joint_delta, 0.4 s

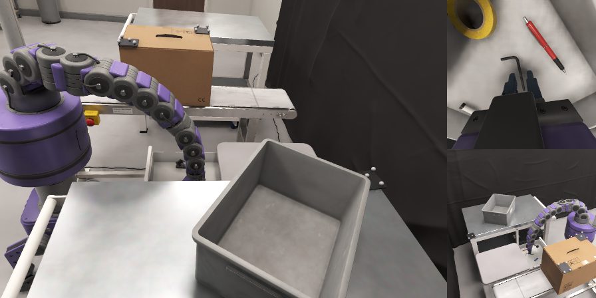R joints 38 31 -16 13 -4 12 38, 587 -148 29, 1 0 -100, -64 -77 0, 24. Torso joints 22. Base. Camera 461 -1008 1000, 20 75 -63, 98 -18 10

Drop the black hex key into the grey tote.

R492506508496486500508500 B500500500
